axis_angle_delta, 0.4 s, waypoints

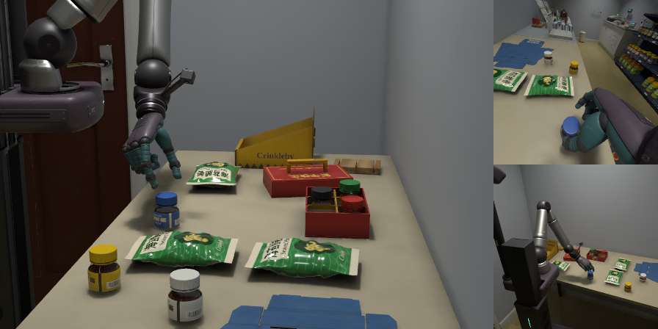R 337 -267 101, 39 -23 -89, -50 -87 1, 42, tips 15 8 124, 15 85 126, 6 44 74, -10 40 66, -22 40 59. Base. Camera 472 -1602 458, 2 97 -24, 100 -2 0

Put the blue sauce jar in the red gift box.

position: 0.0 -0.1 -1.0; rotation: 0.81 -0.01 -0.59 0.5; gripper: 3.7; thumb: 0.0 0.5 0.0; index: 0.0 -0.4 0.0; middle: 0.0 -0.1 -0.1; ring: 0.0 0.0 0.0; little: 0.0 0.0 -0.1
base: 0.0 0.0 0.0
